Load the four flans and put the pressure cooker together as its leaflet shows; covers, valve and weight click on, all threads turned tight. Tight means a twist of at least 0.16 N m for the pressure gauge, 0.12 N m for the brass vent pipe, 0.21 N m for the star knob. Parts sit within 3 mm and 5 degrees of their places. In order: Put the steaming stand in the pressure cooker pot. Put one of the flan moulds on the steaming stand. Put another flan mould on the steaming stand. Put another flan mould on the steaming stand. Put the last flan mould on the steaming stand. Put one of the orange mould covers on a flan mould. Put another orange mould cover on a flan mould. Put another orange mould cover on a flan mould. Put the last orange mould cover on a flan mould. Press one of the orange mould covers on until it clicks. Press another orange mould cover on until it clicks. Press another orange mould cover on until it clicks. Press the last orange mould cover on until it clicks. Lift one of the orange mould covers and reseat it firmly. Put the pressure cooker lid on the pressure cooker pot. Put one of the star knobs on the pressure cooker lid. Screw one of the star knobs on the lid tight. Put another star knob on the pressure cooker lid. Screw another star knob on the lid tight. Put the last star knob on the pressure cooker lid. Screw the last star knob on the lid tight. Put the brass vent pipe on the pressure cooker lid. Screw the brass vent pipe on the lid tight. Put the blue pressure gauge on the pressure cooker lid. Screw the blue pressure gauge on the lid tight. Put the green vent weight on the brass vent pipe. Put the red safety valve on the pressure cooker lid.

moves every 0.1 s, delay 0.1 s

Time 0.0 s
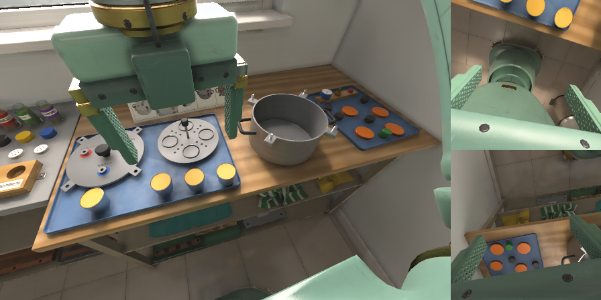C549 R629536303500600500406500467110e560498317 L487541288500600499594501534110e420484261 E481550

hold
R500497499 L500497499
R501490498e502494498 L501489498e503487493
R501481497501500500500e503488497 L501480497501500500500e504478489
R501475497e502483495 L501474497e504477491
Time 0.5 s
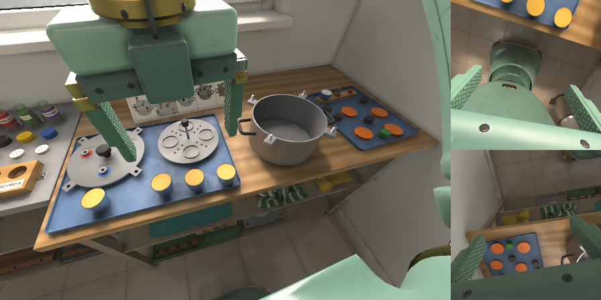C550 R629535303500600500406500467110e560499317 L487540288500600499594501534110e420484260 E481550

R500475498e501482494 L500475499e502481495
R499479500e500483495 L499479501e503480494
R499480501e500484495 L500480501e504479493
R500480500e500485496 L500481499e504480494
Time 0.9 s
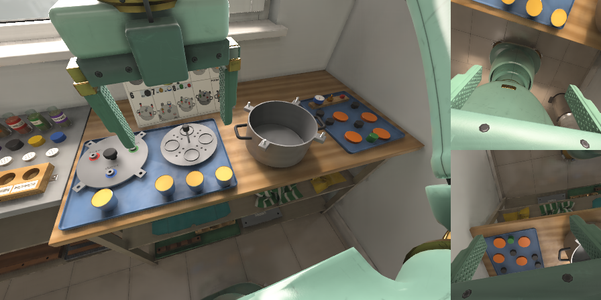C549 R627535307500600501406500467110e559501319 L486539293500600500594500534110e420484261 E481550

R500483500e500487497 L500484500e504479493
R499490501499500500500e500493499 L499491501499500500500e503484497
R499497502
R500500501 L500500501
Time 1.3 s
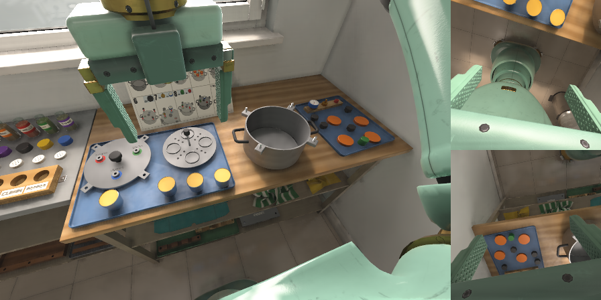C549 R626537311500600500405500467110e557504322 L484542297499600499594501534110e420483263 E481550

hold
hold
hold
L485504499
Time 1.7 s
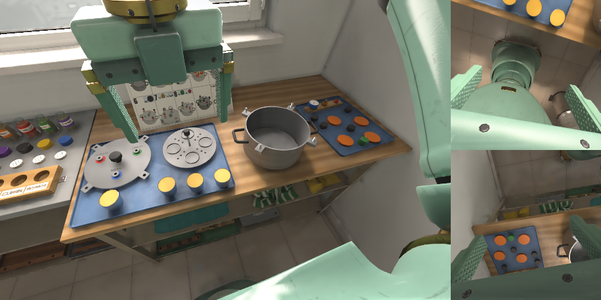C549 R626537312500600500406500467110e557504322 L484542297500600499594501534110e421483263 E481550

L469509500
L455514501
L448517501501500500500
L444518501
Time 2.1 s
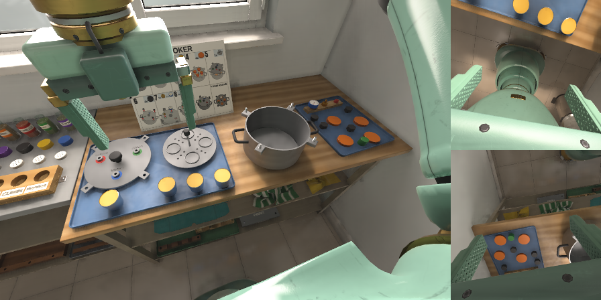C549 R626537311500600500406500467110e558504322 L470547297500600499594500534110e410486260 E481550

L443518501
L442519501
L441519501
L442519501
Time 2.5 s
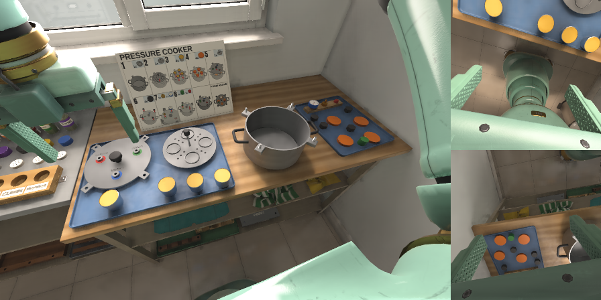C549 R626537311500600500406500467110e557504322 L445555297500600500594500534110e391496252 E481550

L443519501
L443519502
L443521502501499500500
L444524501
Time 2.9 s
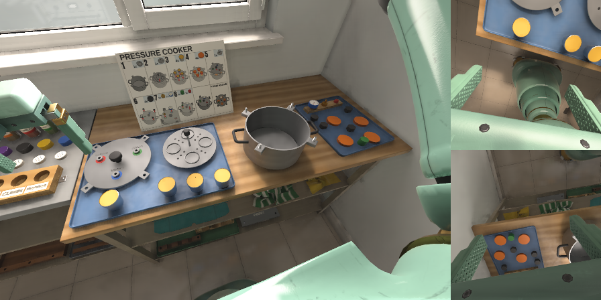C549 R626537311500600500406500467110e557504322 L420564298501600499594500534110e378507240 E481550

L446527501
L451532502
L459535502
L472533502
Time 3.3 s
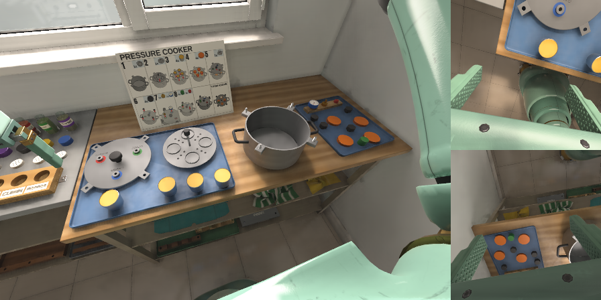C549 R626537311500600500406500467110e558504322 L398577298501600500594499534110e371519231 E481550

L487526501501500501500
L496514501
hold
hold
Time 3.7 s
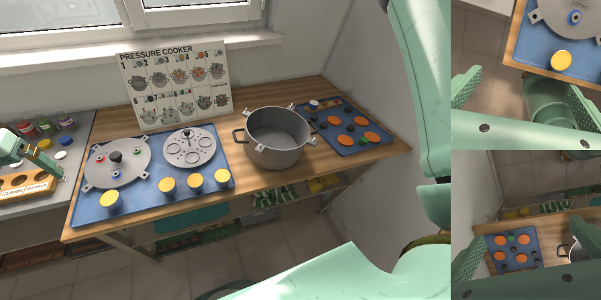C549 R626537311500600500406500467110e557504322 L393587298501600500594499534110e369526229 E481550

hold
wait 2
R500501498
R499503494497501501500
R499505489493503501500
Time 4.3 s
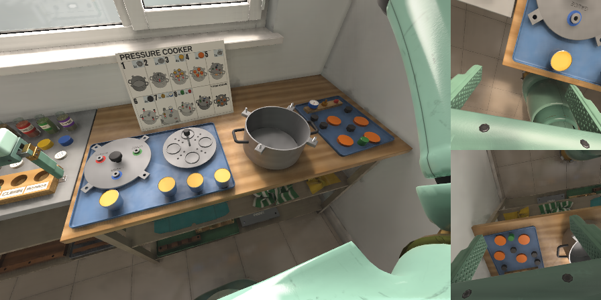C549 R626538311500600499405500467110e557504322 L393587298500600500594500534110e369526229 E481550

R498508484489505502500e500505502
R497510478486506502500e499505502
R496510472482507502500e499507503
R495510466478508502500e500513505
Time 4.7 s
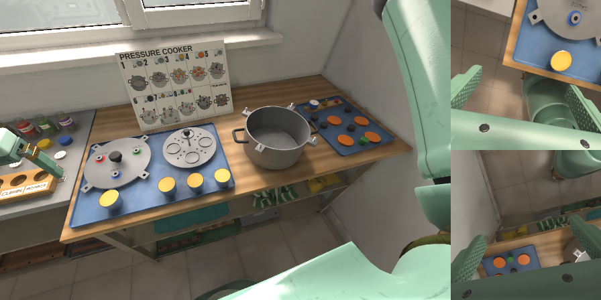C549 R625541303497598481403492476110e557506323 L393586298500600500594500534110e369526229 E481550

R494508461474508502500e501514505 L501500499
R494504458470508502500e500516506
R494498455466508501500e501516505
R495491454463507500500e500520506
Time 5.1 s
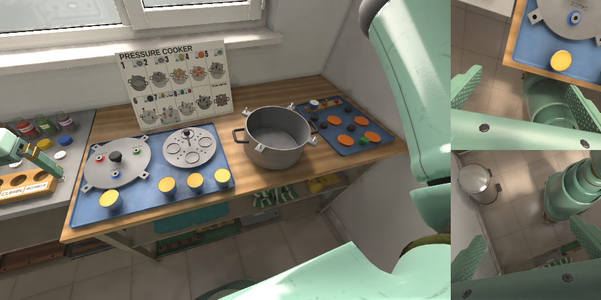C549 R622544286490583445402483493110e557512325 L393587298500600500594500534110e369526229 E481550

R497483455460505499500e500523506
R498474459457504498500e501526506
R500465464455505497500e504527505
R500458470454507494500e510529504
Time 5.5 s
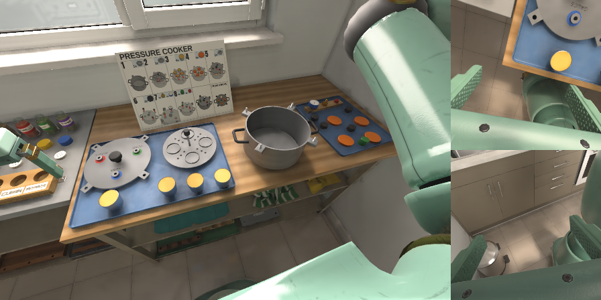C549 R621535268485538409401487511110e558521327 L393586298500600500594500534110e369525229 E481550

R498451479454509489500e514533503
R492445489453512483500e520537501
R485442500451514477500e526539498
R479441511449515473500e531540495
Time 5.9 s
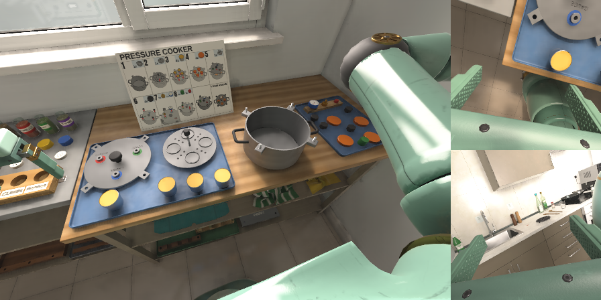C549 R618514261470477407405520526110e564535329 L393587298500600500594500534110e369526229 E481550

R475444524446513471500e534539491
R472449537441511471500e537539486
R471458549437509471500e539536482
R469469561433507471500e540532478
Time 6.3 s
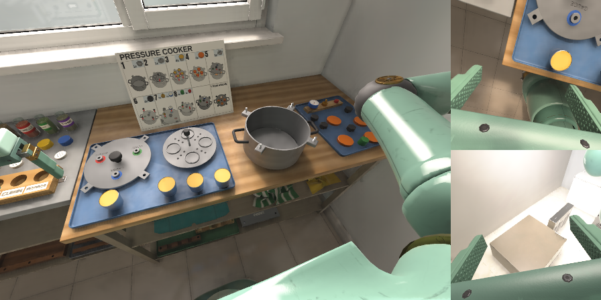C549 R607491273437438454430571501110e577550325 L393587298500600500594500534110e369525229 E481550

R467482570429505473500e539527475
R465498575424506476500e538523473
R466516577422509479500e538517471
R467531577425514480500e538511470
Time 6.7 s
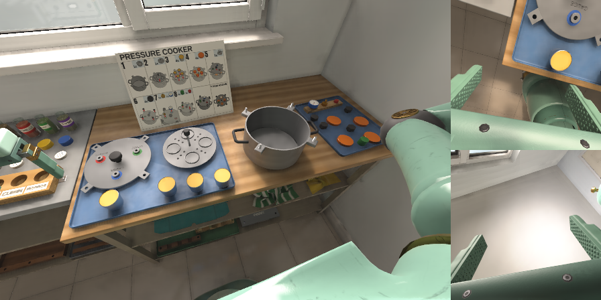C549 R593487304413456522455555430110e593562315 L393587298500600500594500534110e369526229 E481550

R466540568444520473500e537500472
R463540552476516461500e530490480
R463536536502503452500e522484487
R466535525514492450500e517483491
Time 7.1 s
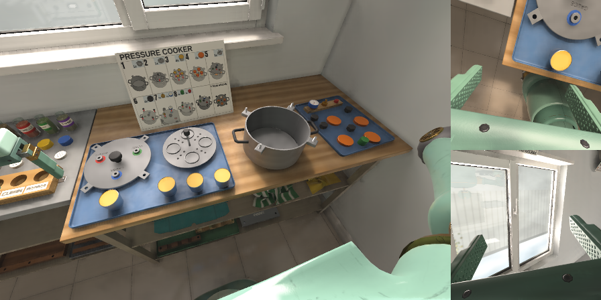C549 R577503330418521554452528417110e608563305 L393587298500600500594500534110e369525229 E481550

R472537520516486452500e514484493
R478542517514482454500e512485494
R484546514511478456500e511485493
R490548511508475458500e511486492
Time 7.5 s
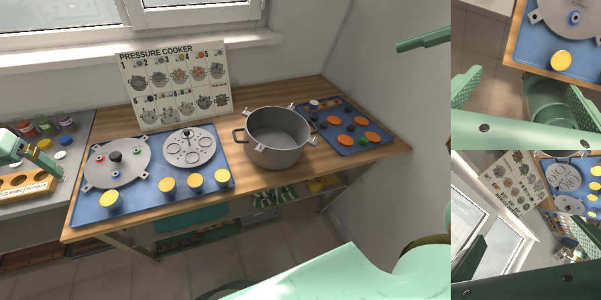C549 R566520339437563546506563423110e614556302 L393586298500600500594500534110e369525229 E481550

R496550507505473460500e510486492
R502552504502471463500e509487492
R505551501497472467500e510487492
R506545499494480475500e506487495
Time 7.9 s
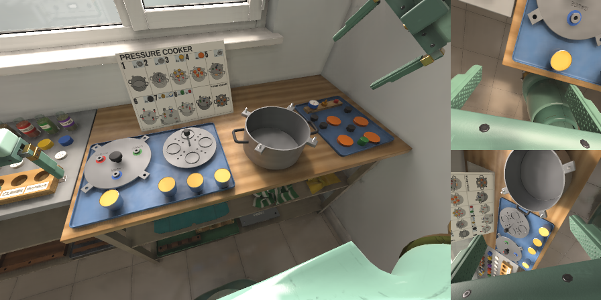C549 R565542342466589530568545442110e618551298 L393587298500600500594500534110e369526229 E481550

R504534500492493484500e503489498
R500525501491504491500e501490501
R497519503492512496500e499491503
R496517504493515497500e499492503
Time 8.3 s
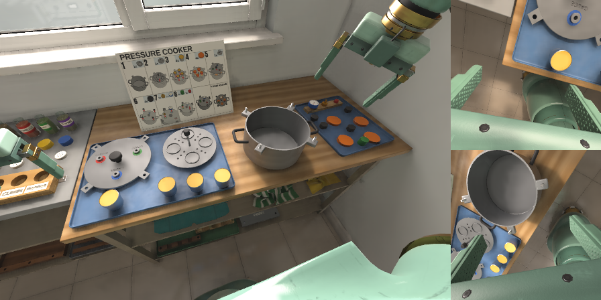C549 R566556343485598516579522443110e620545297 L393587298500600500594500534110e369525229 E481550

R498516503494515498500e499492502
R499515502494515498500e500493501
R500514501495515498500e500494501
R501514501496514498500e501495500
